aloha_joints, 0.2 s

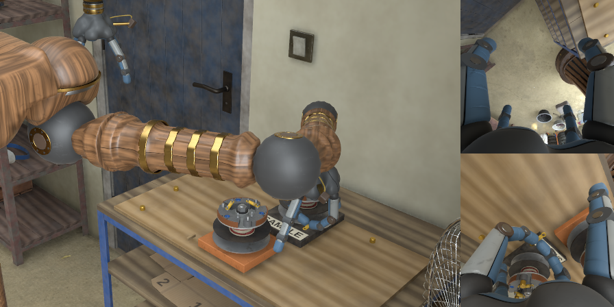R joints 90 95 -100 111 91 -78 -60, 523 -585 101, 2 1 -100, 18 98 1, 1, tips 0 -10 163, 126 0 173, 0 11 163, -127 0 172. L joints 45 101 -79 102 -76 98 -30, 664 187 313, 0 0 -100, 0 -100 0, 195, tips 0 110 179, 110 0 179, 0 -110 179, -110 0 179. Torso joints 293. Camera -689 -1043 900, 79 44 -43, 50 -87 2
[0.779, 1.771, -1.374, 1.782, -1.333, 1.717, -0.529, 1.00, 0.000, 0.110, 0.179, 0.110, 0.000, 0.179, 0.000, -0.110, 0.179, -0.110, 0.000, 0.179, 1.575, 1.657, -1.740, 1.936, 1.594, -1.361, -1.039, 0.01, 0.000, -0.010, 0.163, 0.126, 0.000, 0.173, 0.000, 0.011, 0.163, -0.127, 0.000, 0.172, 0.293]

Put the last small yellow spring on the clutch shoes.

[0.779, 1.768, -1.377, 1.784, -1.336, 1.715, -0.529, 1.00, 0.000, 0.110, 0.179, 0.110, 0.000, 0.179, 0.000, -0.110, 0.179, -0.110, 0.000, 0.179, 1.603, 1.686, -1.711, 2.033, 1.622, -1.369, -0.826, 0.00, 0.000, -0.003, 0.157, 0.126, 0.000, 0.173, 0.000, 0.000, 0.156, -0.121, 0.000, 0.175, 0.295]
